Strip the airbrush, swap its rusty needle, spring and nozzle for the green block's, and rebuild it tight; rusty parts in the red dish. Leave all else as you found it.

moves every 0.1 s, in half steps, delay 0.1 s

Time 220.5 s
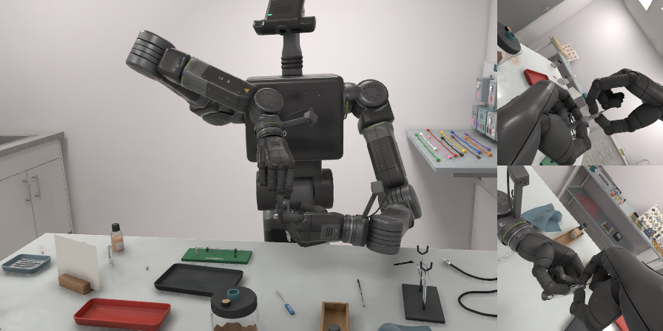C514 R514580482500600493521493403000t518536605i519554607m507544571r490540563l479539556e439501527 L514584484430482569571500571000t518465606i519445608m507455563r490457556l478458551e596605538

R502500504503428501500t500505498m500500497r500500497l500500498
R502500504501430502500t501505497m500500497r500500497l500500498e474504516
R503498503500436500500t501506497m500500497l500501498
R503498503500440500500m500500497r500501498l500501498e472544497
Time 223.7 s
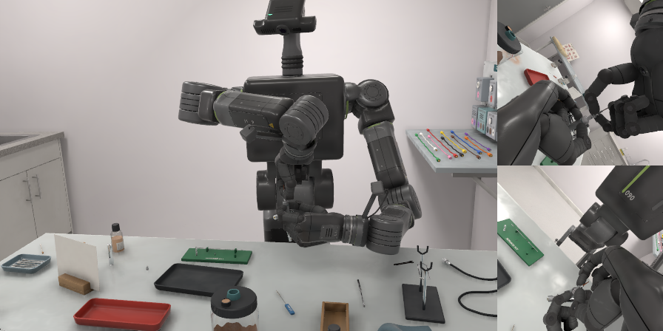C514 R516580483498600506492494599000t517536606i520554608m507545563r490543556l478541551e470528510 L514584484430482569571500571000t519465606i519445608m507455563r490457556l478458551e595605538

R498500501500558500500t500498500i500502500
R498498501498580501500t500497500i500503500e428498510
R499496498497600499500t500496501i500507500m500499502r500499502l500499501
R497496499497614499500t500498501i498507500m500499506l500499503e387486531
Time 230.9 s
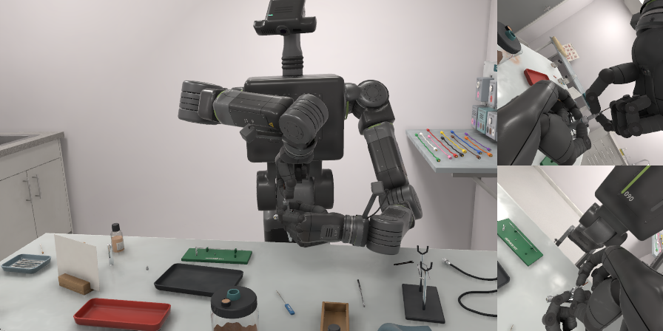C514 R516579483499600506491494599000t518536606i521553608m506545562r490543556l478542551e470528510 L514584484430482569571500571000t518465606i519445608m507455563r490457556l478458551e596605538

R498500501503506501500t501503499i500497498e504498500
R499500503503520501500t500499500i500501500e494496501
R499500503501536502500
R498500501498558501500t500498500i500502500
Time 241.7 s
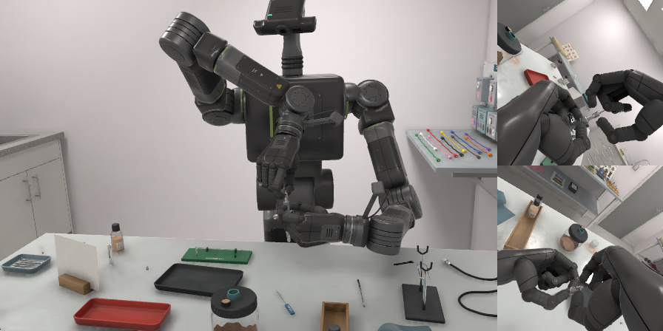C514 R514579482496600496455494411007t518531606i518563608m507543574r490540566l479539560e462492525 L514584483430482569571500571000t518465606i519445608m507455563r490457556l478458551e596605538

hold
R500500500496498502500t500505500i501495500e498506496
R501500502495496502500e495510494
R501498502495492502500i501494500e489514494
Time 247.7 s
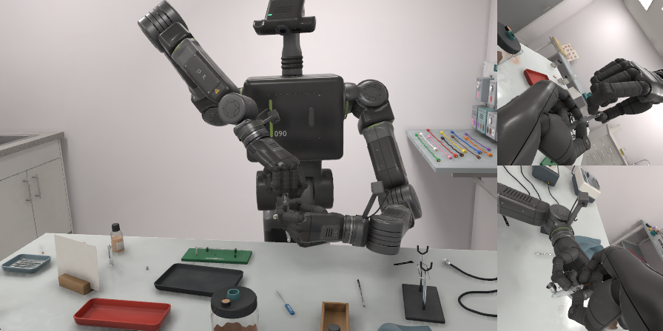C514 R515579482502600496572496431007t517531607i518563608m506544574r490540566l479539559e449483537 L514584484430482569571500571000t518465606i519445608m507455563r490457556l478458551e596605538

R501496502499526498500
R503498501497526499500e483516490
R500500500498538501500
R498498501498564501500
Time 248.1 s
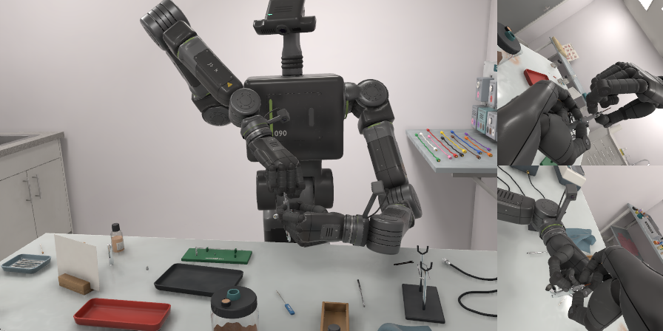C514 R515579482502600495561495421007t517531607i518563608m506544574r490540566l479539559e448483537 L514584484430482569571500571000t518465606i519445608m507455563r490457556l478458551e596605538

R499496503498584501500e538502483
R502496504497598499500
R502498505497608499500e573514463
R502498505498598501500e552540450
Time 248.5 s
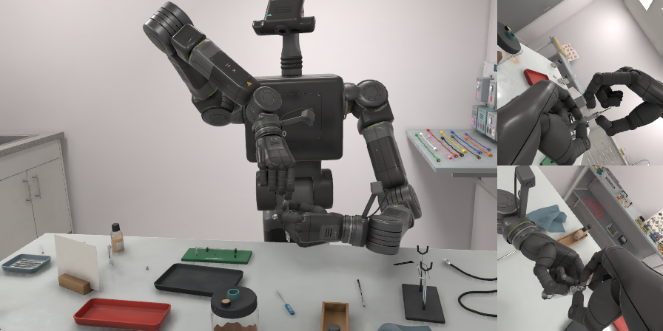C514 R514579482499600494511494401007t517531607i518563608m506544574r490540566l479539559e454485533 L514584484430482569571500571000t518465606i519445608m507455563r490457556l478458551e596605538

R498500505501576502500e533550452
R497500503501548502500e521536469
hold
hold
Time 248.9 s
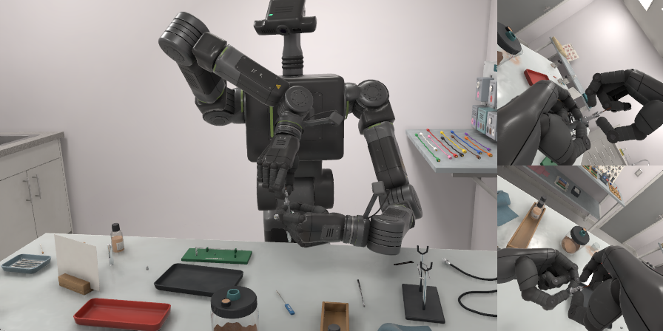C514 R515579482495600495457494410007t517531607i518563608m506544574r490540566l479539559e461493525 L514584483430482569571500571000t518465606i519445608m507455563r490457556l478458551e596605538

hold
R500498504500500500500
hold
hold
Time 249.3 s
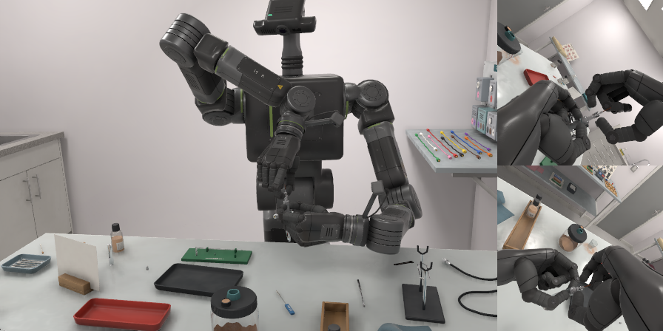C514 R515579482495600495455493411007t517531607i518563608m506544574r490540566l479539559e462493524 L514584484430482569571500571000t518465606i519445608m507455563r490457556l478458551e596605538

R499498503497498499500t500504500i501495500e494508496
R499498503496496500500t500505500i501494500e489512494
R500498504496494500500e484514494
R500498504498490501500i500494500
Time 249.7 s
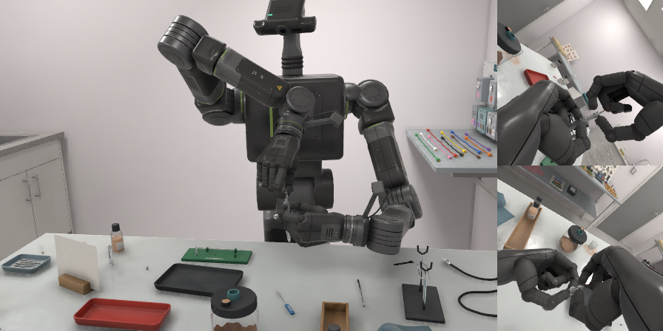C514 R515579482495600493457492410001t517535607i518558608m506544574r490540566l479539559e461494524 L514584484430482569571500571000t518465606i519445608m507455563r490457556l478458551e596605538

R499498503500478500500t500497500i500494500e471510500
R500496500500466500500i500497500
R499498503501448502500t500501498i500498498
R499498503501432502500t501505497i501496496m500500497r500500497l500500498
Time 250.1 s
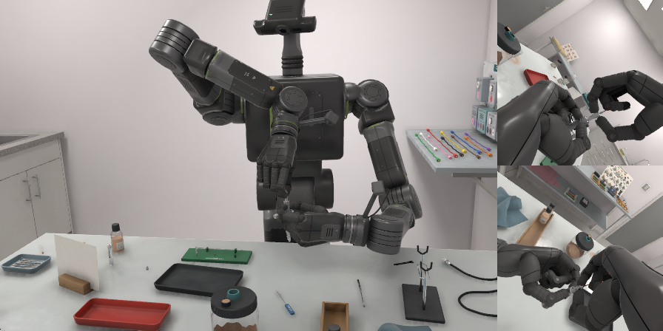C514 R515579482496600492474491404001t517533607i519554609m506544574r490540566l479539559e455496524 L514584484430482569571500571000t518465606i519445608m507455563r490457556l478458551e596605538

R499498503503424501500t501508496i502494495l501500497e423514523
R500498500502422499500t501506497m500500497r500500497
R503498501500422500500t500506498i501492496m500500497r500500497l501501497
R503498503501424502500m500500497r500500497e447512524
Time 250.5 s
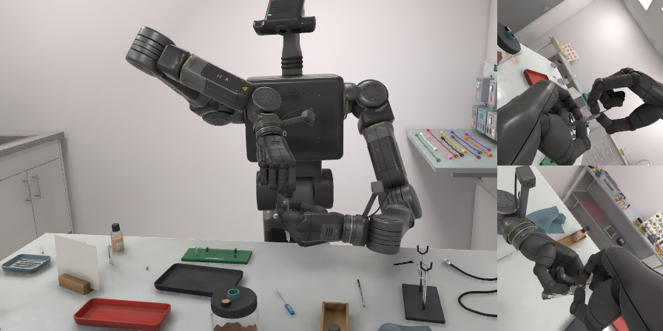C514 R515579482500600492527493404000t518536605i520554607m506544571r490540563l479539557e440499528 L514584484430482569570500571000t518465606i519445608m507455563r490457556l478458551e596605538

R503498503503430501500t501506498m500500497l500500498
R503498503503432501500m500500497r500500497l500500498
R503498503501436502500m500500497l500500498
R503498501500440500500e472538497
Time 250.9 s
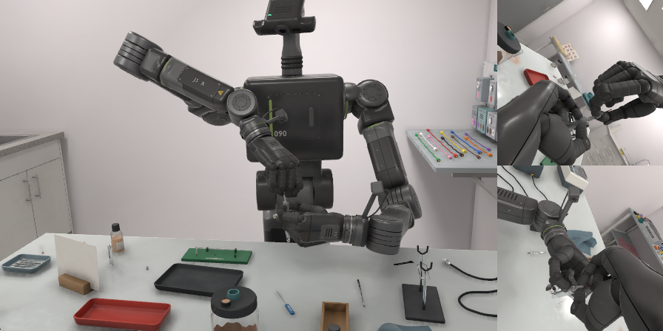C514 R515579482502600494570495429000t517536605i519554608m507544567r490540559l479540554e432501532 L514584484430482569571500571000t517465606i519445608m507455563r490457556l478458551e596605538

R503498501500442500500m500500497r500501498l500501498e463576486
R501498502501438502500e464602479
R500498504501430502500
R502498504501426502500m500501499r499501499l500501499
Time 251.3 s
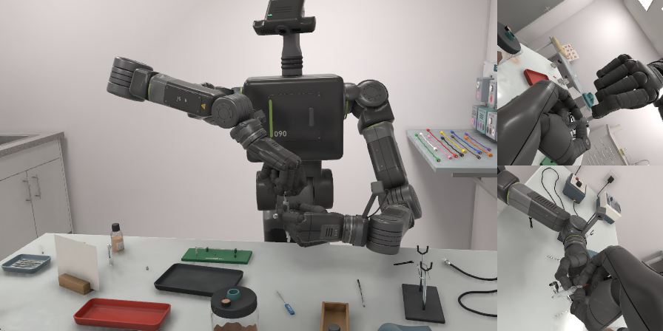C514 R516579482503600496593496464000t517536605i519554608m507544563r490541557l478541552e426514530 L514584484430482569570500571000t517465606i519445608m507455563r490457556l478458551e596605538

R504498505501422502500
R505498506501422502500e538544463
R504500505501422502500r500502499e549530463
R502500505501424502500
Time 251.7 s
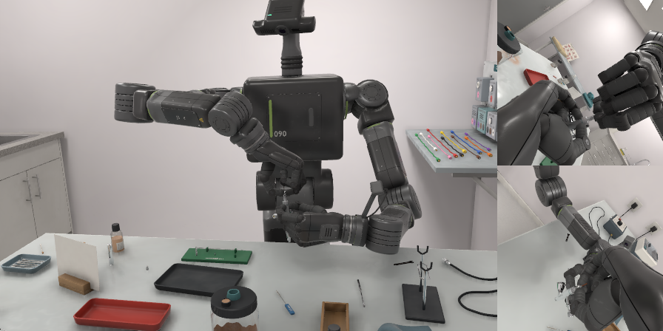C514 R516579482504600499598496518000t517537605i519554608m507545563r490542556l478542551e429528523 L514584484430482569571500571000t517465606i519445608m507455563r490457556l478458551e596605538

R501500506501422502500
R500498504501422502500e570510466
R500498504501422502500
R500498504502422504500
